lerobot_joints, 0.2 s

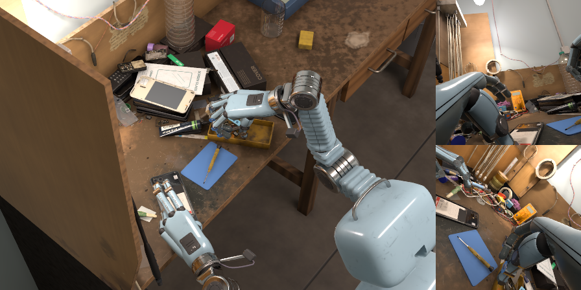R joints 90 33 9 101 40 -114 -1, 709 -139 861, 3 -7 -100, 88 48 0, 22, tips 14 63 129, 25 102 127, 6 102 127, -12 130 122, -27 133 106. L joints 51 59 -16 133 5 -48 82, 683 87 815, 54 -54 -65, -78 -2 -63, 108, tips 14 -29 126, 25 -155 128, 6 -155 127, -9 -63 72, -21 -61 62. Torso joints 69. Camera 75 683 2145, 39 -47 -79, -77 -64 0
{"right_j1.pos": 89.6, "right_j2.pos": 33.3, "right_j3.pos": 9.0, "right_j4.pos": 101.3, "right_j5.pos": 39.5, "right_j6.pos": -114.3, "right_j7.pos": -0.9, "right_grip.pos": 21, "right_thumb_x.pos": 13.7, "right_thumb_y.pos": 63.1, "right_thumb_z.pos": 128.7, "right_index_x.pos": 25.4, "right_index_y.pos": 101.6, "right_index_z.pos": 127.2, "right_middle_x.pos": 6.1, "right_middle_y.pos": 101.9, "right_middle_z.pos": 127.2, "right_ring_x.pos": -11.5, "right_ring_y.pos": 130.0, "right_ring_z.pos": 122.4, "right_little_x.pos": -27.4, "right_little_y.pos": 132.6, "right_little_z.pos": 106.1, "left_j1.pos": 50.6, "left_j2.pos": 59.0, "left_j3.pos": -16.1, "left_j4.pos": 133.0, "left_j5.pos": 4.8, "left_j6.pos": -47.8, "left_j7.pos": 82.4, "left_grip.pos": 100, "left_thumb_x.pos": 14.3, "left_thumb_y.pos": -28.9, "left_thumb_z.pos": 126.1, "left_index_x.pos": 24.5, "left_index_y.pos": -155.2, "left_index_z.pos": 127.8, "left_middle_x.pos": 6.2, "left_middle_y.pos": -155.3, "left_middle_z.pos": 127.0, "left_ring_x.pos": -9.3, "left_ring_y.pos": -62.8, "left_ring_z.pos": 71.7, "left_little_x.pos": -20.6, "left_little_y.pos": -61.0, "left_little_z.pos": 62.4, "t1.pos": 69.2}

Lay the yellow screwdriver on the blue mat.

{"right_j1.pos": 89.5, "right_j2.pos": 33.0, "right_j3.pos": 8.7, "right_j4.pos": 101.6, "right_j5.pos": 39.4, "right_j6.pos": -114.3, "right_j7.pos": -0.6, "right_grip.pos": 20, "right_thumb_x.pos": 13.7, "right_thumb_y.pos": 63.2, "right_thumb_z.pos": 128.7, "right_index_x.pos": 25.4, "right_index_y.pos": 101.6, "right_index_z.pos": 127.3, "right_middle_x.pos": 6.1, "right_middle_y.pos": 101.9, "right_middle_z.pos": 127.3, "right_ring_x.pos": -11.5, "right_ring_y.pos": 130.2, "right_ring_z.pos": 122.3, "right_little_x.pos": -27.3, "right_little_y.pos": 132.6, "right_little_z.pos": 106.2, "left_j1.pos": 49.4, "left_j2.pos": 58.5, "left_j3.pos": -15.5, "left_j4.pos": 133.3, "left_j5.pos": 3.5, "left_j6.pos": -47.2, "left_j7.pos": 82.6, "left_grip.pos": 100, "left_thumb_x.pos": 14.1, "left_thumb_y.pos": -28.6, "left_thumb_z.pos": 126.0, "left_index_x.pos": 24.5, "left_index_y.pos": -155.2, "left_index_z.pos": 127.8, "left_middle_x.pos": 6.1, "left_middle_y.pos": -155.2, "left_middle_z.pos": 126.9, "left_ring_x.pos": -9.6, "left_ring_y.pos": -63.0, "left_ring_z.pos": 71.2, "left_little_x.pos": -19.9, "left_little_y.pos": -61.1, "left_little_z.pos": 62.3, "t1.pos": 69.2}
